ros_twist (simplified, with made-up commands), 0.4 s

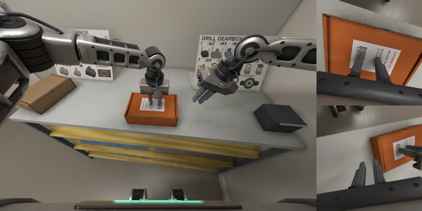R 408 -160 1013, 3 35 -94, 7 93 35, 18. L 447 14 950, 0 0 -100, 7 100 0, 28. Base. Head 0 50. Camera 117 0 1321, 64 0 -77, 0 -100 0

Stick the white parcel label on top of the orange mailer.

right_twist: {linear: {x: 0.001, y: 0.001, z: 0.001}, angular: {x: -0.02, y: 0.00, z: 0.00}}
right_gripper: {position: 0.018}
left_twist: {linear: {x: 0.011, y: 0.161, z: 0.123}, angular: {x: 0.00, y: 0.00, z: 0.00}}
left_gripper: {position: 0.028}
cmd_vel: {linear: {x: 0.000, y: 0.000}, angular: {z: 0.000}}
head: {pan: 0.00, tilt: 0.00}
